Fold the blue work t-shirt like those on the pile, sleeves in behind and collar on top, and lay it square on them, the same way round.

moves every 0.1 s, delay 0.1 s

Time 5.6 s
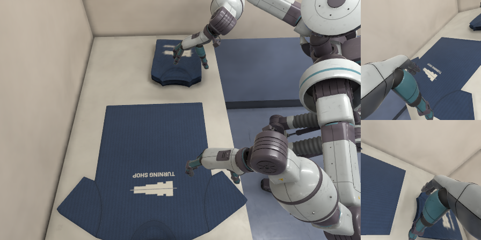C554 R518708483501600500404501527119t521486652i530630654m506630655e580668584 L533699339500600500596500473119t521514652i530370654m506370654e637721306

hold
R499500500t500503501i500497501m500496500 L499500499t500497501i500503501m500504500
R498500499t500507501i500493501m500493500 L497500499t500493501i500507501m500507500
R494500497500499500500t500510501i500490501m500490500 L492501497500499500500t500490501i500510501m500510500
R488501495500498500500t500511500i500490500m500489500 L486502495500498500500t500489500i500510500m500511500
R480502493500496500500t500510500i500490500m500489500 L478503492500496500500t500490500i500510500m500511500
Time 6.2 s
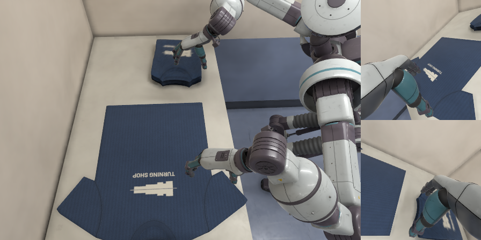C554 R517708482501600500404501526109t521493653i530622655m506623654e580668583 L532699338500600500596500474109t522507653i530378655m506377654e637720306

R473504490500495500500t500510500i500490500m500489500 L469505489500495500500t500490500i500510500m500511500
R468506488500495500500t500511500i500489500m500489500 L463508487500495500500t500489500i500511500m500511500
R464508486500494501500t500511500i500490500m500489500e490504484 L459510486499495500500t500488500i500511500m500511500
R463509487500494501500t500512500i500490500m500489500 L457512485499494501500t500488500i500511500m500511500
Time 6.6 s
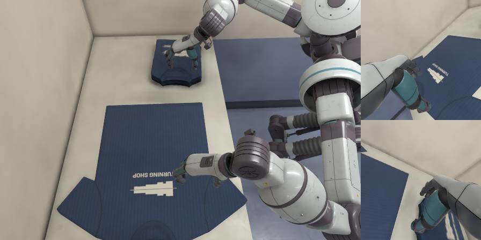C554 R506710479501600501402501520083t521506653i530609655m506610654e577670578 L520701334501600500598499480083t522494653i530391655m506391654e632714305

R463510487499494501500t500503500i500499500m500499500 L458514485500494501500t500497500i500501500m500501500
R463512487499495501500t501514499i500492499m500496499 L459516486500494501500t500487499i500508499m500505499
R464514487499495502500t500499500i500498500m500498500 L459518487499495502500t499500500i500502500m500502500
R465516487499495502500t500502500i500497500m500496500e490510480 L460519488499495502500t500501500i500501500m500501500
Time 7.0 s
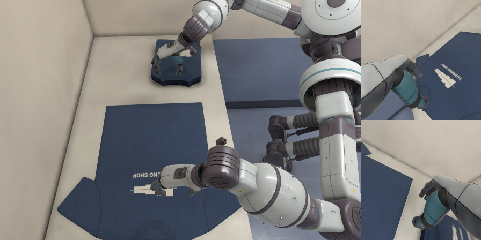C554 R492713474502600501401502512067t522515653i530602655m506602655e572674570 L504706328501600501599499487066t522485653i530399655m506398654e625705305

R465517489500496502500t500508500i500494500m500496500e491510480 L461521488500495501500t501491500i500507500m500505500
R466517489500496501500t499500500i500499500m500499500e491510478 L462522488500496501500t501500500i500501500m500501500
R467518489499496501500t500498500 L462523489499496502500t500501500
R467519489499496502500i500503500 L463523490499496502500t499505500i500496500
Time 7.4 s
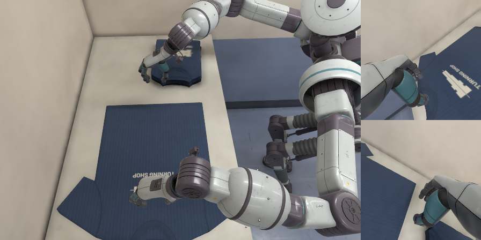C554 R477720469501600501400501506054t522522653i530595655m506598654e568678560 L487714323502600501600498494054t522478653i530405655m506402654e617696307

R467520490500497502500 L464524491500496501500
R467520489500497501500 L465525491500497501500
R468521490500497501500 L465526491500497502500
R469524490499498501500e494513473 L466528492499497502500e474486512
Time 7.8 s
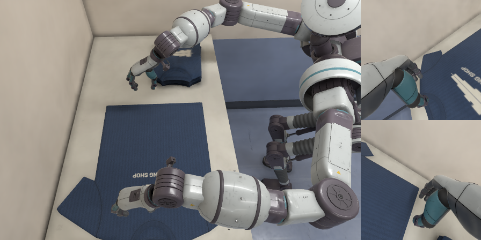C554 R461729464501600501400501500060t522518653i530598655m506598654e564684549 L469725319502600500600498500059t521482653i530402655m506402654e607686311

R470526491499498502500e495513473 L468531493499498501500e472490515
R472528492 L471534494500498501500
R475529493500499501500 L474534494500498501500
R480524494500499501500 L479529495
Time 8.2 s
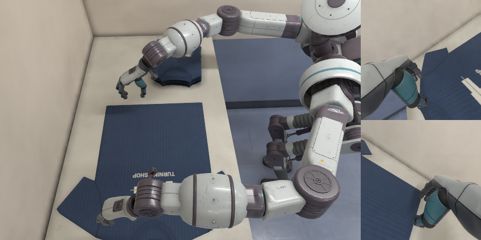C554 R448740460501600500400501497060t522518653i530598655m506598654e562690537 L456738316501600500600499503059t521482653i530402655m506402654e595680317

R485518495 L484522497
R491511498 L490514499
R495506499 L495507500500499501500
R498503500
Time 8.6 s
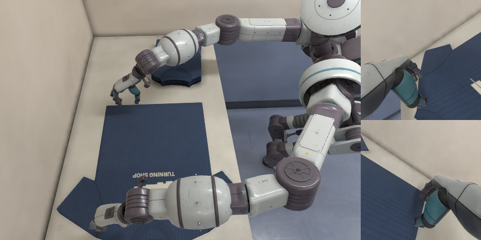C554 R442748458501600500400501496060t522518653i530598655m506598654e561695527 L448748314501600500600499504059t521482653i530402655m506402654e587680322

L499501500
hold
L500500500
hold
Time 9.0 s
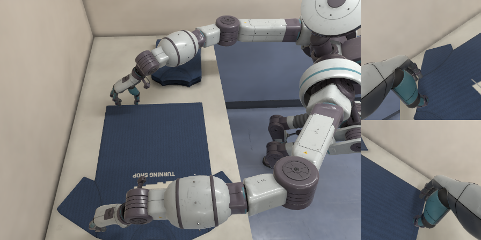C554 R441749458500600500400500496060t522518653i530598655m506598654e561696527 L448749314500600500600500505059t521482653i530402655m506402654e586680323

R500501500 L500501499
R499502501 L499503499
R498506503 L498506497
R497509504 L498509496
R497512505 L498512495
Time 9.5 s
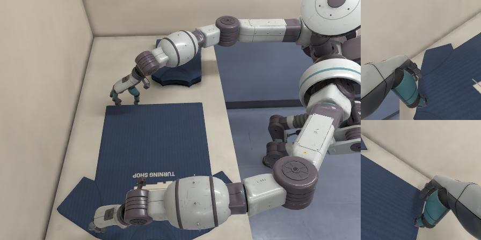C554 R441750458500600500400500496060t522518653i530598655m506598654e561696527 L448750314500600500600500505059t521482653i530402655m506402654e586680323

R497512505500499500500 L498513496
R498513504 L498512497
R499513503 L499512498
R500513501e500504500 L500513499
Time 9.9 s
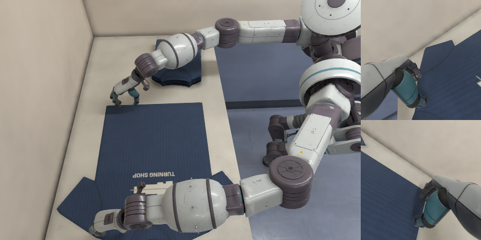C554 R440755461500600500400500495060t522518653i530598655m506598654e561699527 L447755312500600500600500505059t521482653i530402655m506402654e584682324

R500513500e500503500 L500513499
R500510499 L500510500
R500507500 L500507500
R500503500
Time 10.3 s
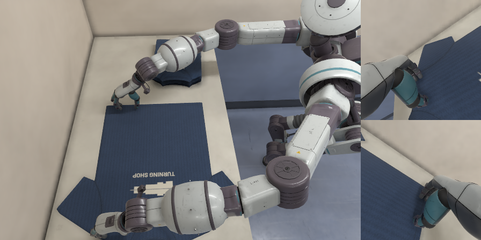C554 R440761461500600500400500495060t522518653i530598655m506598654e561701527 L447761312500600500600500505059t521482653i530402655m506402654e583683324

L500501500
R500500500
hold
hold
R500501500 L500501500
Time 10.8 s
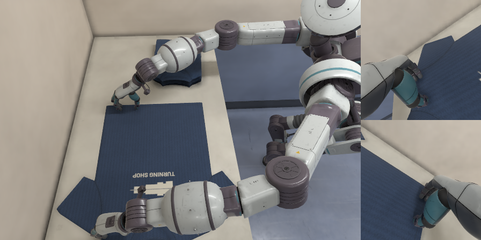C554 R439761461500600500400500495060t522518653i530598655m506598654e561702527 L446761312500600500600500505059t521482653i530402655m506402654e583683324

R500503500 L500503500
R500503500 L500503500
hold
hold
